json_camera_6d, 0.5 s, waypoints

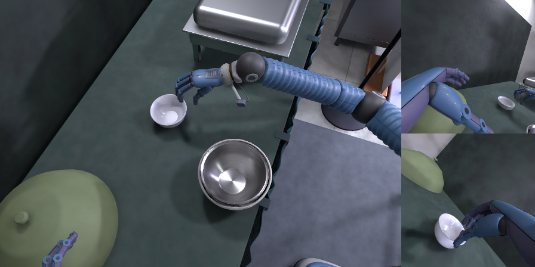R -38 -115 955, -47 42 78, -88 -20 -42, 38, tips 15 15 145, 23 68 142, 6 68 142, -10 69 138. L -196 247 555, 30 -50 81, 85 53 2, 116, tips 15 27 139, 23 -111 142, 6 -111 142, -11 -111 137. Camera 1702, -6 -46 -88
{"right": {"position": [-0.038, -0.115, 0.955], "rotation": [0.022, 0.884, -0.466, -0.885, -0.200, -0.421], "gripper": 0.038, "thumb": [0.015, 0.015, 0.145], "index": [0.023, 0.068, 0.142], "middle": [0.006, 0.068, 0.142], "ring": [-0.010, 0.069, 0.138]}, "left": {"position": [-0.196, 0.247, 0.555], "rotation": [0.439, -0.681, -0.587, 0.847, 0.532, 0.016], "gripper": 0.116, "thumb": [0.015, 0.027, 0.139], "index": [0.023, -0.111, 0.142], "middle": [0.006, -0.111, 0.142], "ring": [-0.011, -0.111, 0.137]}}

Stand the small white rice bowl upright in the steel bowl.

{"right": {"position": [-0.043, -0.101, 0.980], "rotation": [0.054, 0.882, -0.468, -0.880, -0.180, -0.440], "gripper": 0.035, "thumb": [0.015, 0.018, 0.145], "index": [0.023, 0.065, 0.142], "middle": [0.006, 0.065, 0.142], "ring": [-0.010, 0.065, 0.138]}, "left": {"position": [-0.196, 0.247, 0.556], "rotation": [0.438, -0.680, -0.588, 0.847, 0.532, 0.016], "gripper": 0.116, "thumb": [0.015, 0.027, 0.139], "index": [0.023, -0.111, 0.142], "middle": [0.006, -0.111, 0.142], "ring": [-0.011, -0.111, 0.137]}}
